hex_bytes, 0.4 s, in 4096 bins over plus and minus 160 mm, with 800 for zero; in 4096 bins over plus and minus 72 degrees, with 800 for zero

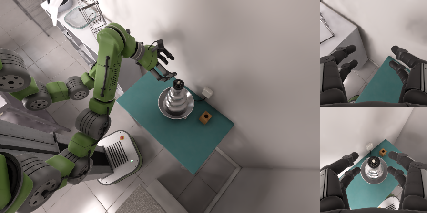R 16 548 384, 71 70 6, 8 0 -100, 60, tips 19 -38 147, 18 38 147, -18 38 146, -18 -38 147. L -195 775 714, 8 71 70, 99 0 -12, 72, tips 18 44 147, 18 -44 146, -18 -44 146, -18 44 146. Base. Camera 1065, -4 93 36, 100 4 0

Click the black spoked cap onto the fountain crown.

8237FE79580080080086D8008008008008008008008008008008008008018018078008008006E7800800800800800800800800800800800800800800800
